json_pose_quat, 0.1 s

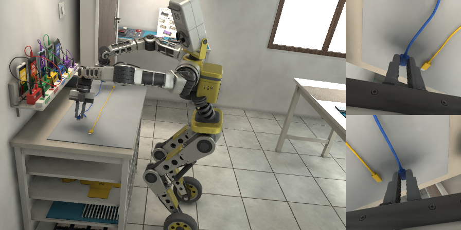R 597 -215 60, 12 -30 -95, 99 2 12, 11. L 519 313 70, 3 32 -95, -95 -29 -12, 15. Base. Camera -58 1552 792, 9 -89 -45, -98 -16 13
{"right": {"position": [0.597, -0.215, 0.060], "rotation": [0.150, 0.698, 0.697, -0.062], "gripper": 0.011}, "left": {"position": [0.519, 0.313, 0.070], "rotation": [0.138, -0.798, 0.580, 0.084], "gripper": 0.015}, "base": [0.000, 0.000, 0.000]}

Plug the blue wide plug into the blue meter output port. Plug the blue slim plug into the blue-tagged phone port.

{"right": {"position": [0.600, -0.210, 0.080], "rotation": [0.135, 0.736, 0.663, -0.007], "gripper": 0.000}, "left": {"position": [0.530, 0.285, 0.093], "rotation": [0.136, -0.830, 0.540, 0.028], "gripper": 0.000}}
